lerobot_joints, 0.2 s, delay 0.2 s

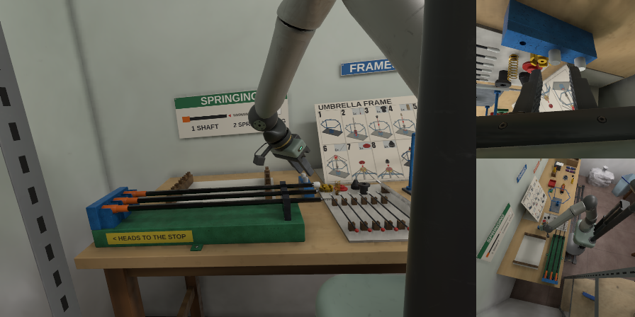R joints -47 28 -13 110 -44 51 120, 508 178 72, 37 -50 -78, 80 60 0, 31. Torso joints 378. Camera -229 264 289, 96 15 -22, 13 -99 -9
{"j1.pos": -47.2, "j2.pos": 28.4, "j3.pos": -12.7, "j4.pos": 109.8, "j5.pos": -43.6, "j6.pos": 50.8, "j7.pos": 119.9, "grip.pos": 28, "t1.pos": 378.3}

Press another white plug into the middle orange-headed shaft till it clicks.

{"j1.pos": -48.1, "j2.pos": 31.0, "j3.pos": -13.9, "j4.pos": 110.6, "j5.pos": -45.8, "j6.pos": 48.9, "j7.pos": 123.3, "grip.pos": 28, "t1.pos": 378.3}
